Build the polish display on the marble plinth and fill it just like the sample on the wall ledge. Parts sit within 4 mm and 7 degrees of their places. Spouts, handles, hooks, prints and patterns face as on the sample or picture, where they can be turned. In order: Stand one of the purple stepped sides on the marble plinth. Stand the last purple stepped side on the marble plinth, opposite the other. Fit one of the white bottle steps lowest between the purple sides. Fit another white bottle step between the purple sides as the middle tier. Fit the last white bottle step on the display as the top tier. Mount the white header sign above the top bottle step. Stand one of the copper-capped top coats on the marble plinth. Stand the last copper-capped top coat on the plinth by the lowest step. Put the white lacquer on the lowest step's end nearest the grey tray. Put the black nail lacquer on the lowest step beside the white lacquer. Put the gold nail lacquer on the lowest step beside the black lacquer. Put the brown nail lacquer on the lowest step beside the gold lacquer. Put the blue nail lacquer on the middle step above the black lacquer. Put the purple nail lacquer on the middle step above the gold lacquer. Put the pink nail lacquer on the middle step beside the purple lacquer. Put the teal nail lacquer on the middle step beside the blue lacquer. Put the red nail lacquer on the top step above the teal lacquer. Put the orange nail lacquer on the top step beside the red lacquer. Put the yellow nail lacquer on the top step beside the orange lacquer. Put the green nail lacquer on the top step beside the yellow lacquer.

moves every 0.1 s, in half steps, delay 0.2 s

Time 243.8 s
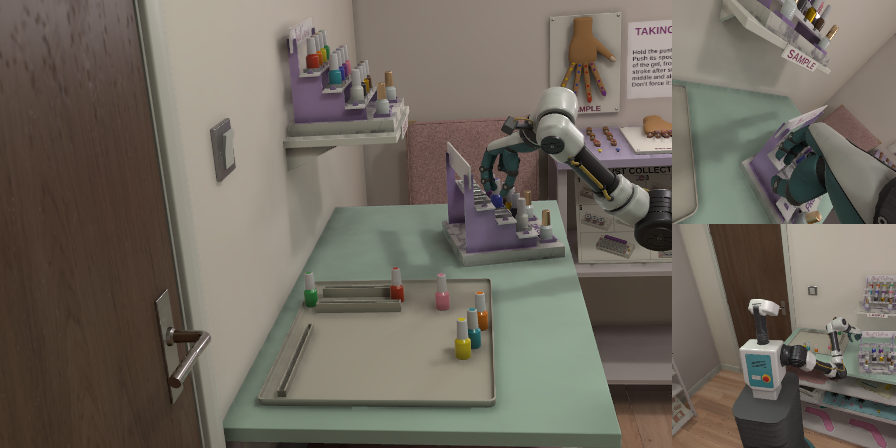C518 R572620670483598509448484584022t515528624i524565625m506565625r490540566l479539559e646636641

R417518419497500495500
R418520417496500493500
R421524415495500491500
R427528409494500489500
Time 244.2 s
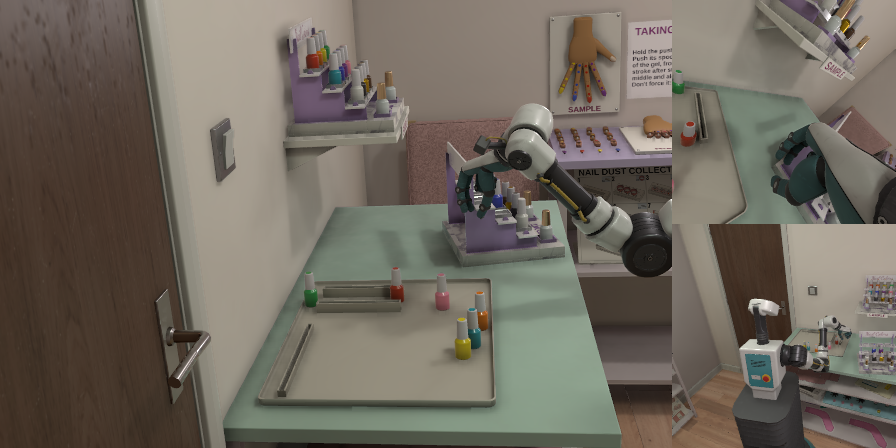C518 R554625652489599506446489584022t515528624i524565625m506565625r490540566l479539559e632635617

R436530409494500489500
R446536411493500488500
R457538419494500489500
R471540441494500492500
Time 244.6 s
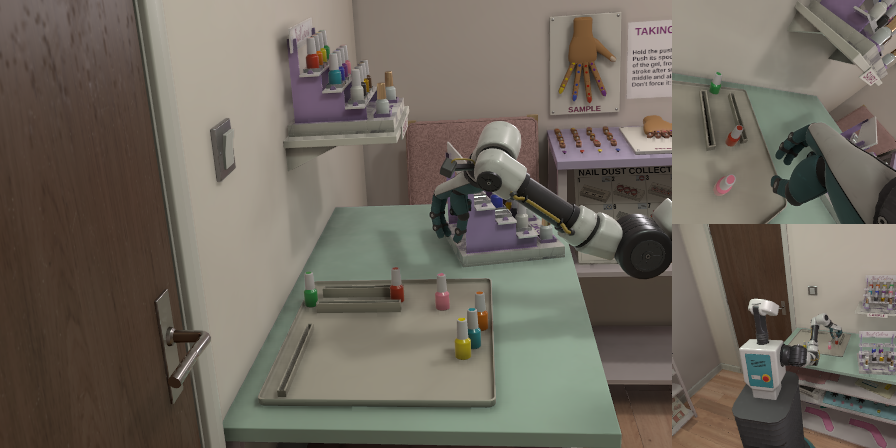C518 R543631636496600503446496584022t515528624i524565625m506565625r490540566l479539559e624628601

R484534465
R494524485
R501512493
hold
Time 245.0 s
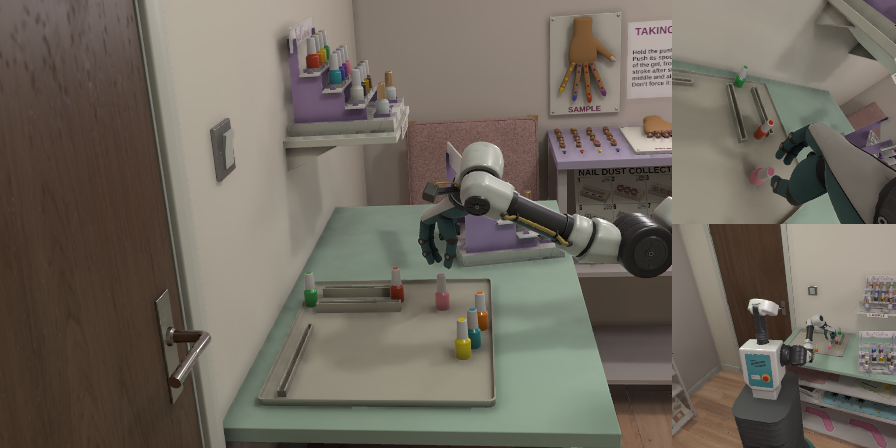C518 R539639628500600500446500584022t515528624i524565625m506565625r490540566l479539559e623626596

R502498499
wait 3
R504514498t500504500i500496500m500495500
R504532498501498497500
R503542496t500504500i499495500m500495500
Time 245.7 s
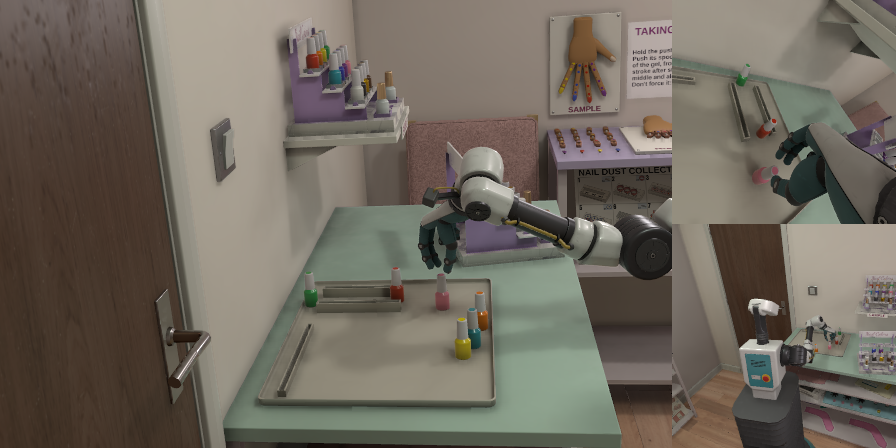C518 R539640628500600500446500584022t515528624i524565625m506565625r490540566l479539559e624627596

R501530497t500503500i499495500m500495500
R501518497t500503500i500495500m500495500
Rt500501500i500499500m500499500
Rt500506498i499499499m500499498r500500499
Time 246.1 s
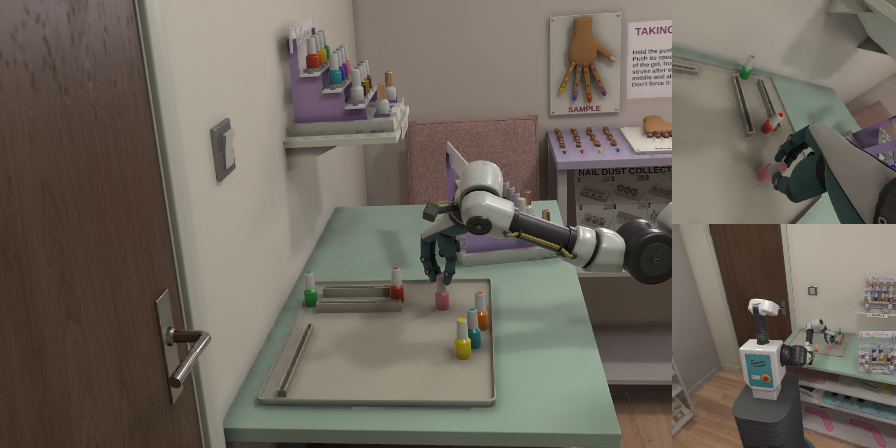C518 R539647628501600500445500583012t515532624i524560626m506559626r490540566l479539559e626630596

Rt501511496i499497498m500497497r500500497l500500498
Rt501512496i499495498m500495497l501500497
Ri499494498m500495498r500500497
Rr500500497l501501497
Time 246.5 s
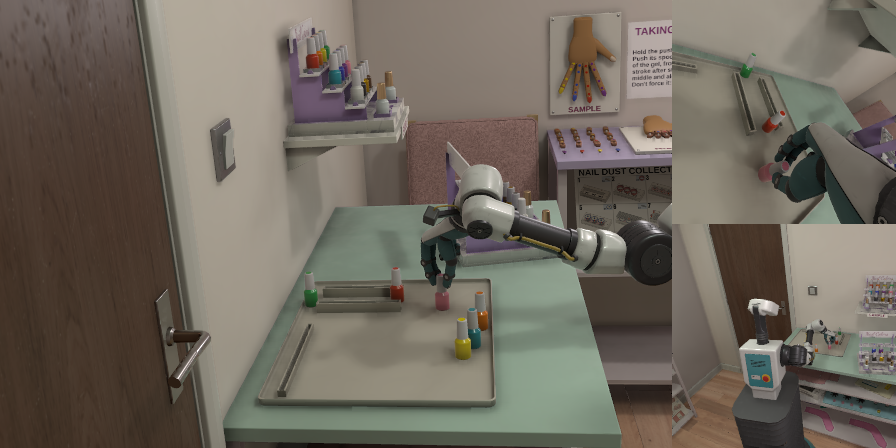C518 R539648627501600500445500584011t515533624i524560625m506559624r490540564l479539558e626630596

R503486501r500500497
R504470503r500500497l500500498
R506448515r500501497l500500498
R511434535
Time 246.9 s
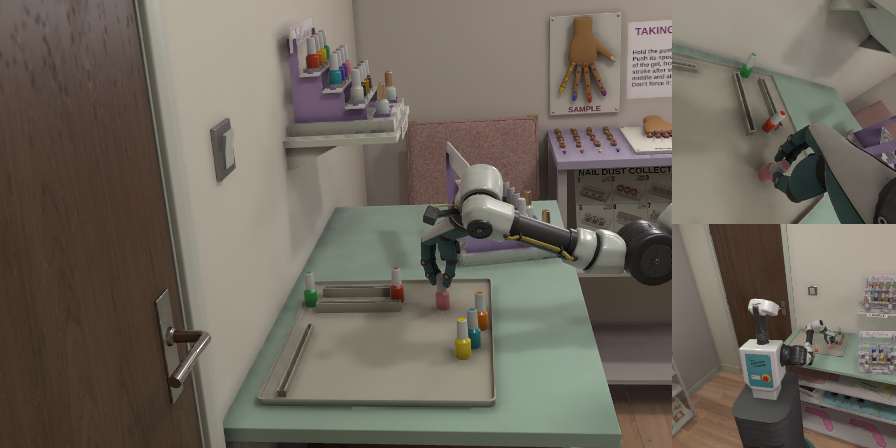C518 R539646628501600500445500583010t515534624i524560625m506559625r490540560l479540554e625629596

R518426560
R523424578r499501498l500501499
R524424589
R523424590
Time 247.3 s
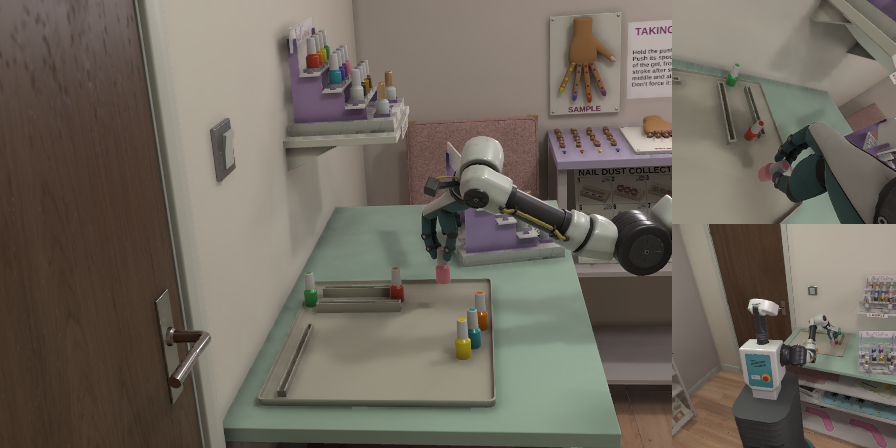C518 R542633638501600500445500583010t515534624i524560625m506558625r490541558l479540552e623625604

R523428592r500501499l500501499
R521428591
R518428594
R513428593
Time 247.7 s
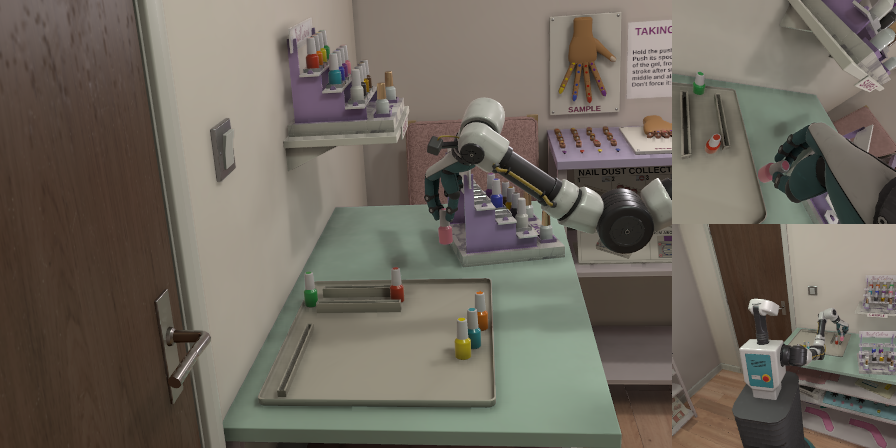C518 R546620657501600500445501583010t515534624i524560625m506558625r490542556l478542551e621618617

R511426594
R512424591
R515424589
R522422588
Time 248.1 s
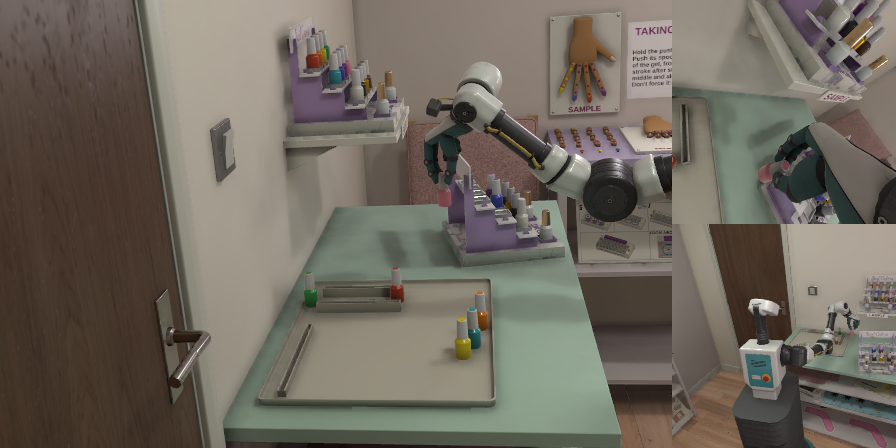C518 R547606676501600500445501583010t515534624i524560625m506558625r490542556l478542551e619605629

R530424586
R540428585
R550442587
R559460591
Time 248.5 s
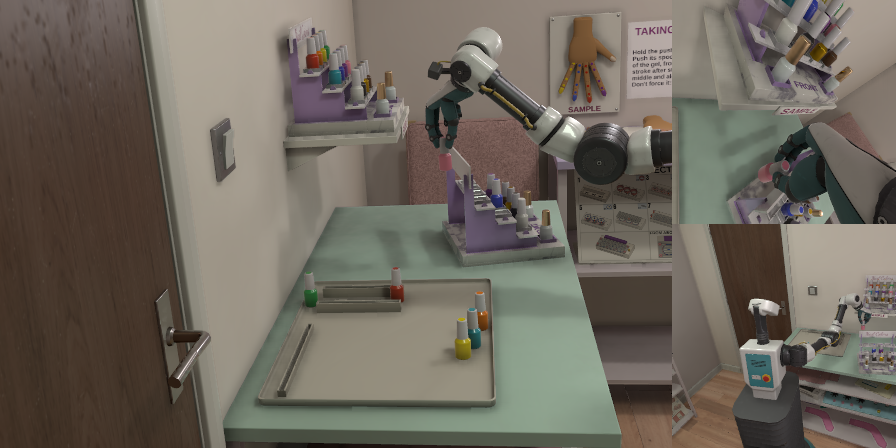C518 R552592693501600500445501583010t515534624i524560625m506558625r490542556l478542551e619591638

R566482592
R571502592
R570524585501500502500
R567542580
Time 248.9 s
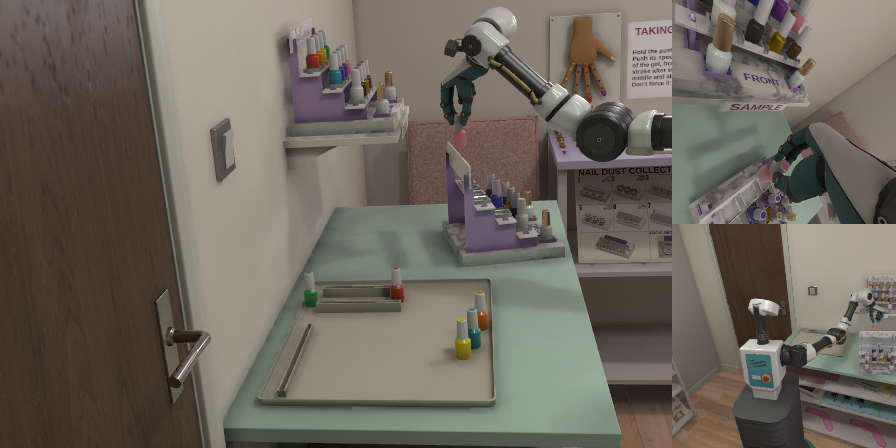C518 R564588712501600500445501583010t515534624i524560625m506558625r490542556l478542551e625587649

R559562569
R550578555
R537592539
R526596527
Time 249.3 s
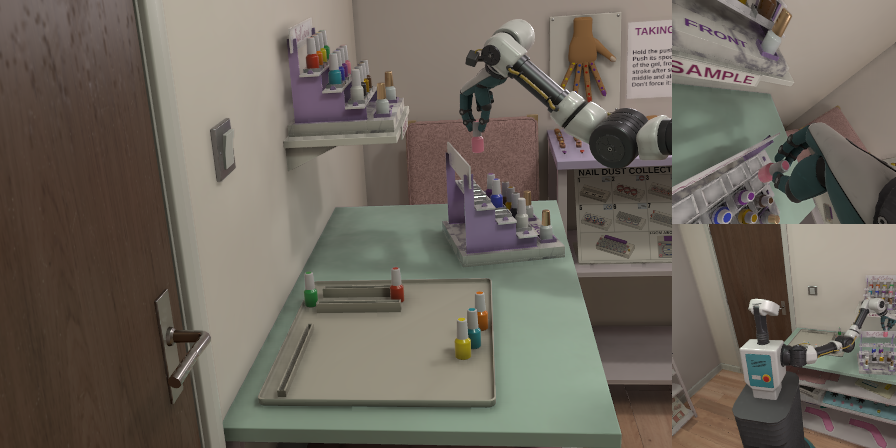C518 R576602728500600500445500583010t515534624i524560625m506558625r490542556l478542551e637596660

R516588514
R510568506
R507544501
R504524498
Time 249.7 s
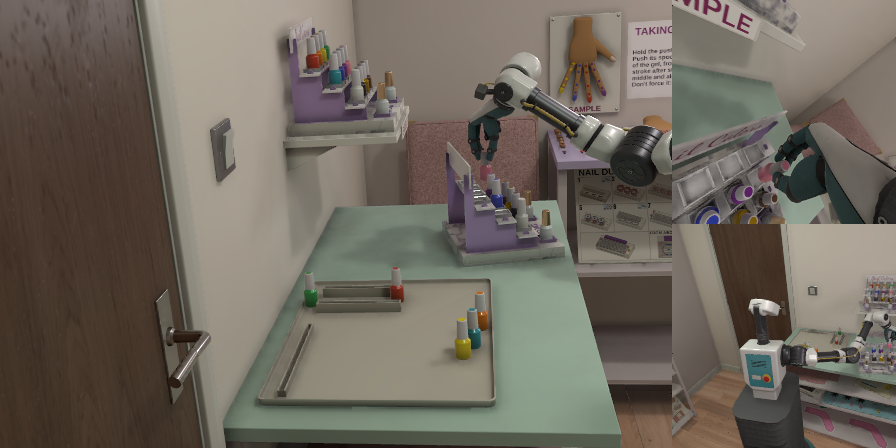C518 R579618731500600500445500583010t515534624i524560625m506558625r490542556l478542551e649606666

R503510496
hold
hold
hold
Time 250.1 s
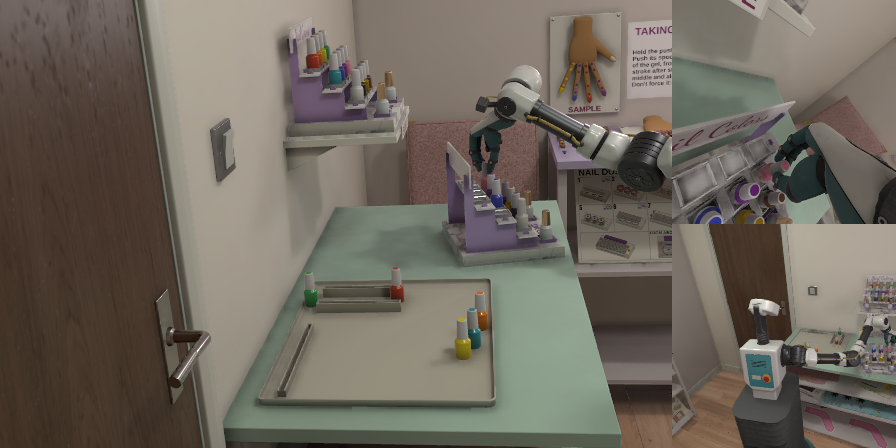C518 R579622731500600500445500583010t515534624i524560625m506558625r490542556l478542551e651608666

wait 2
R504498498
R505502497503500501500
R505506497
R503508496
R503508496
R503510496
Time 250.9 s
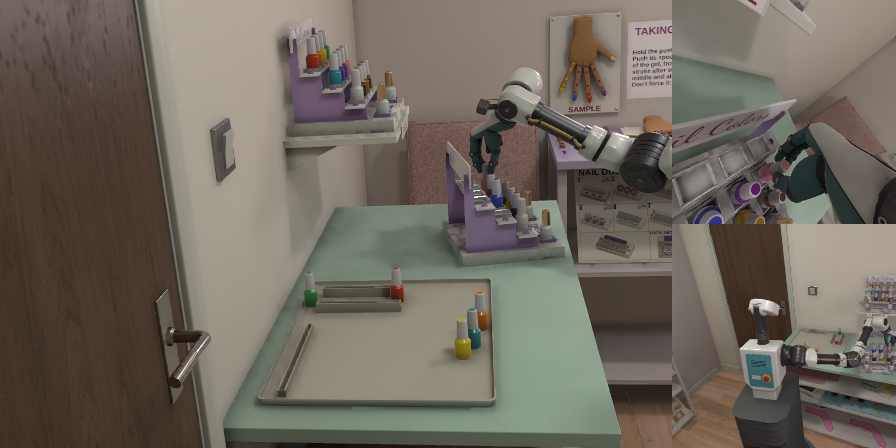C518 R579623731500600501445499583010t515534624i524560625m506558625r490542556l478542551e652609667

R503508496
R503504496
hold
hold
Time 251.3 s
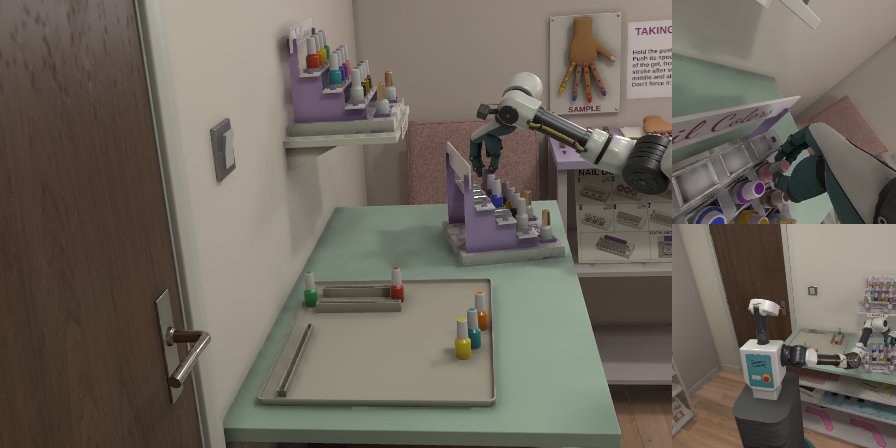C518 R579626731500600501445499583010t515534624i524560625m506558625r490542556l478542551e653611667

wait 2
Rt501507498i499495498m500497499
Rt500502500i500499500m500499500
Rt500499500i500501500m500501500
Rt500497500i500504500m500504500
Rt500497500
